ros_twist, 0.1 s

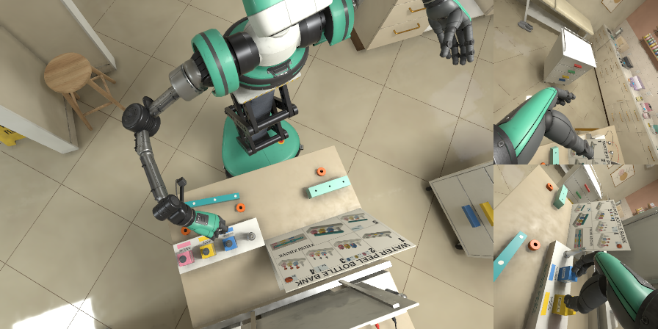R 457 -444 159, 28 -14 -95, 50 87 2, 47, tips 15 16 124, 24 78 125, 6 78 125, -10 41 65, -22 39 60. L 384 315 545, 86 -39 -34, -22 -87 44, 96, tips 15 12 123, 21 -106 124, 4 -106 125, -13 -107 122, -28 -104 102. Base. Camera 543 -349 1110, -24 12 -96, 45 89 0

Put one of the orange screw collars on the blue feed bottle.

right_twist: {linear: {x: -0.039, y: 0.126, z: -0.036}, angular: {x: 0.06, y: 0.30, z: 0.61}}
right_gripper: {position: 0.056}
right_thumb: {thumb_x: 0.000, thumb_y: 0.000, thumb_z: 0.000}
right_index: {index_x: 0.000, index_y: 0.000, index_z: 0.000}
right_middle: {middle_x: 0.000, middle_y: 0.000, middle_z: 0.000}
right_ring: {ring_x: 0.000, ring_y: 0.000, ring_z: 0.000}
right_little: {little_x: 0.000, little_y: 0.000, little_z: 0.000}
left_twist: {linear: {x: 0.000, y: 0.000, z: 0.000}, angular: {x: 0.00, y: 0.00, z: 0.00}}
left_gripper: {position: 0.096}
left_thumb: {thumb_x: 0.000, thumb_y: 0.000, thumb_z: 0.000}
left_index: {index_x: 0.000, index_y: 0.000, index_z: 0.000}
left_middle: {middle_x: 0.000, middle_y: 0.000, middle_z: 0.000}
left_ring: {ring_x: 0.000, ring_y: 0.000, ring_z: 0.000}
left_little: {little_x: 0.000, little_y: 0.000, little_z: 0.000}
cmd_vel: {linear: {x: 0.000, y: 0.000}, angular: {z: 0.00}}
